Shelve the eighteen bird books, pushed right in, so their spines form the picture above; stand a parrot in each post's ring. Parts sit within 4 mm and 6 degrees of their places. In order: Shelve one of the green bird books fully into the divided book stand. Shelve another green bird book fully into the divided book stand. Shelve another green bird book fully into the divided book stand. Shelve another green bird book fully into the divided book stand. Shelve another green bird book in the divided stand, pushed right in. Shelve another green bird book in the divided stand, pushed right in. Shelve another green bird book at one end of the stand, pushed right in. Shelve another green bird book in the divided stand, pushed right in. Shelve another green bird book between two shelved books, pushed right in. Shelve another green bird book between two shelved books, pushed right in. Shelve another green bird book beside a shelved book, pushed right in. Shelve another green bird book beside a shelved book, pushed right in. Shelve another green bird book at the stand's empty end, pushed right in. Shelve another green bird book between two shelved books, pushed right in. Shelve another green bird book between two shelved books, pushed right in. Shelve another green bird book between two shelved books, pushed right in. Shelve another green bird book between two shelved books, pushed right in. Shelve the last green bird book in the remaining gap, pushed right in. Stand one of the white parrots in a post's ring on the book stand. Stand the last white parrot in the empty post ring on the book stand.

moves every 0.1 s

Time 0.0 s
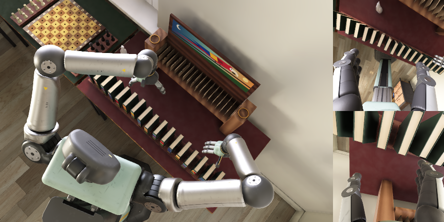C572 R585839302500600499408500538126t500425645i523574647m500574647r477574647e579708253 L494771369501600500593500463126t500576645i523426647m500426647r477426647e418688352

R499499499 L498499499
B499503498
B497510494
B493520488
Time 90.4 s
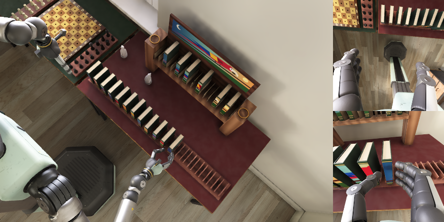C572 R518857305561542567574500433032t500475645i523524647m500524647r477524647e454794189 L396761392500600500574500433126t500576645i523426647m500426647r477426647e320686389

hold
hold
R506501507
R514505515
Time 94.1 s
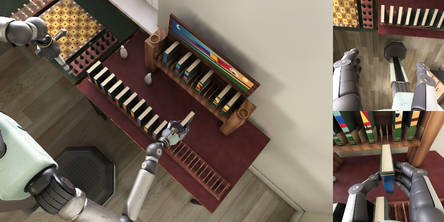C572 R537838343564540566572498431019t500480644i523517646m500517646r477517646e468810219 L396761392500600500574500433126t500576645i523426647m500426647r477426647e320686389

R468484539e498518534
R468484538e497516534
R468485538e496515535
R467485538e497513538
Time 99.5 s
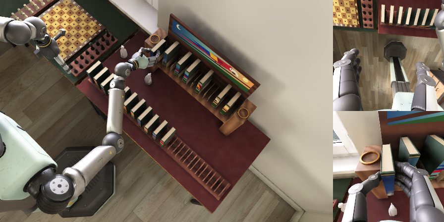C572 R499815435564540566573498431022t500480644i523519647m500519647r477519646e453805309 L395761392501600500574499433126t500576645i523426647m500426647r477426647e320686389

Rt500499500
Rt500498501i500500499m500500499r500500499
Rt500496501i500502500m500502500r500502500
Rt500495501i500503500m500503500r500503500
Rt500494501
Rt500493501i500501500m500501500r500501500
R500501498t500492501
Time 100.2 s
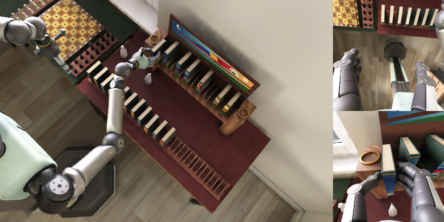C572 R499815435564540566573498431027t500478643i523523647m500522647r477522646e453805309 L395761392501600500574499433126t500576645i523426647m500426647r477426647e320686389

R495509492500499500500
R488519485499497501500t500494501
R481528479499496502500t500500501i500501500m500501500r500501500
R477531479500495502500t500502500e497522476
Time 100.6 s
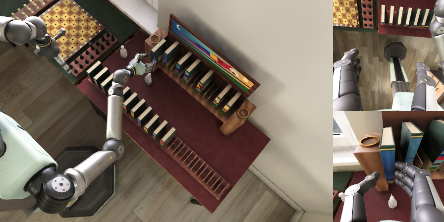C572 R493825429560542569576499435033t500472645i523523647m500523647r477523646e453811302 L395761392501600500574499433126t500576645i523426647m500426647r477426647e319686389

R479526492500495501500t500503500e495513487
R485518506500495501500m500501500e493503501
R497508515
R510502516
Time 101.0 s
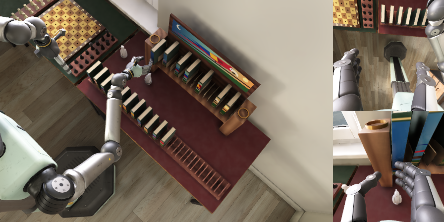C572 R489832432555542572579499439032t500474645i523523647m500524647r477523646e450814300 L395761392501600500574499433126t500576645i523426647m500426647r477426647e319686389

R514499516r500501500
R515499514i500501500
R513498512
R509498508
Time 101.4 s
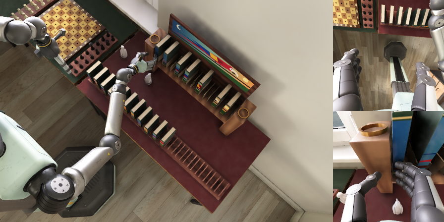C572 R495832439555542572579500439032t500475645i523523646m500524647r477524646e449809307 L395761392501600500574499433126t500576645i523426647m500426647r477426647e319686389

R505498504
Ri500502501
hold
Ri500503502
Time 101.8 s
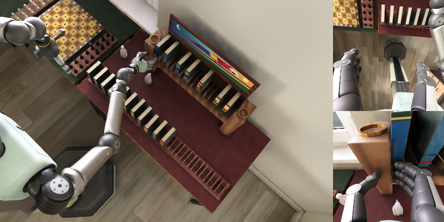C572 R495832439556542572579500439032t500475645i523522645m500524647r477524646e449808308 L395761392501600500574499433126t500576645i523426647m500426647r477426647e320686389

R501498499
R493496489i500504502
R485495476e507516477
R485497460i500501500e511522464
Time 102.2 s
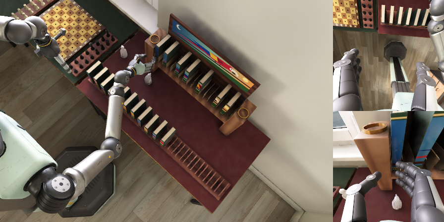C572 R492831435555542572579500439032t500475645i523525647m500524647r477524646e450812303 L395761393501600500574499433126t500576645i523426647m500426647r477426647e320686389

R491498450i500499500e513523457
R498500445500501500500e513521454
R504502446e512517455
R507504447500502500500e511514453
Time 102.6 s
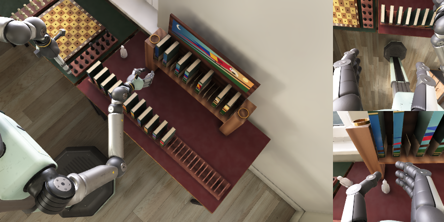C572 R491831410556542571579500438032t500475645i523525647m500524647r477524646e456821283 L395761392501600500574499433126t500576645i523426647m500426647r477426647e319686389

R507504448e509510453
R506504448500501500500e508507452
R507503447500501500500e507505451
R507503446500502500500e506502450
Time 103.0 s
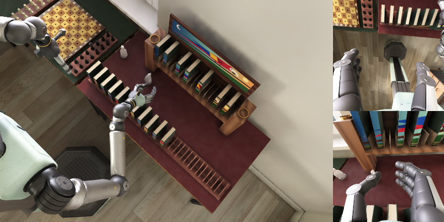C572 R494833387557542570578500437032t500475645i523524647m500524647r477524646e459825261 L395761392501600500574499433126t500576645i523426647m500426647r477426647e319686389

R506503446e505499450
R506503448e504495449
R506503448500501500500e504491449
R507503448e504486449
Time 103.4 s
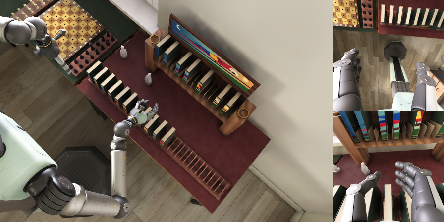C572 R496835364558543569576500435032t500475645i523524647m500524647r477524646e461822238 L395761392501600500574499433126t500576645i523426647m500426647r477426647e320686389

R506503448500502499500e504482449
R506503448e504476450
R506503449e505471451
R506503450500501500500e507465453
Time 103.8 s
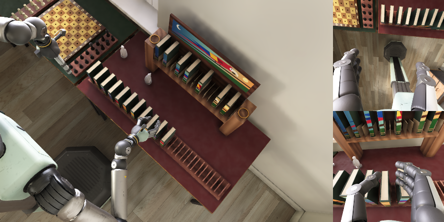C572 R499837341560542568575500434032t500475645i523524647m500524647r477524646e463812215 L395761392501600500574499433126t500576645i523426647m500426647r477426647e320686389

R506504449500502500500e508458456
R506507450
R507512452
R508524462500501500500
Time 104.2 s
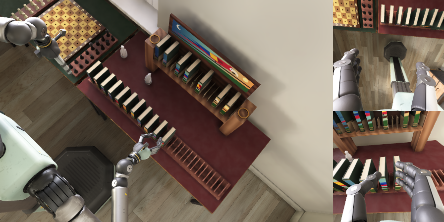C572 R502841320560542567574500433032t500475645i523524647m500524647r477524646e466792198 L396761392500600500574500433126t500576645i523426647m500426647r477426647e320686389

R510535472
R510539484
R509533494
R507520499
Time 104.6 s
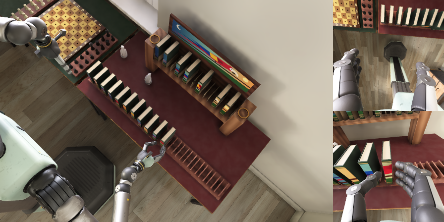C572 R507857314561542567574500433032t500475645i523524647m500524647r477524646e463793196 L396761392500600500574500433126t500576645i523426647m500426647r477426647e320686389

R503505502
R500499502
hold
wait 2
R499499500
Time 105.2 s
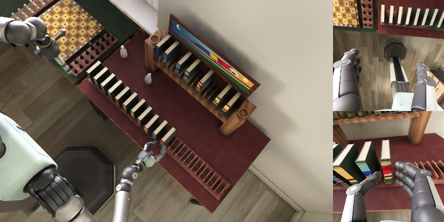C572 R508857315561543567574500433032t500475645i523524647m500524647r477524646e463795197 L396761392500600500574500433126t500576645i523426647m500426647r477426647e320686389

R498499501
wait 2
R499499500
hold
R500500501
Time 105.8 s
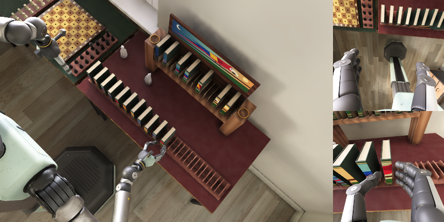C572 R507857315561543567574500433032t500475645i523524647m500524647r477524646e463795197 L396761392500600500574500433126t500576645i523426647m500426647r477426647e320686389

R505501507
R510502513
R514501516
R513501516e505510513
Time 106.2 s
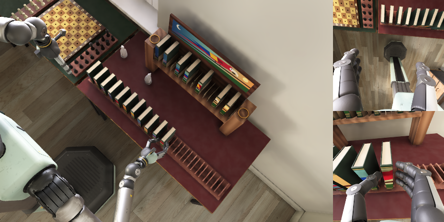C572 R512858320561542567574500432032t500475645i523524647m500524647r477524646e463799200 L396761392500600500574500433126t500576645i523426647m500426647r477426647e320686389

R508500510
hold
hold
hold
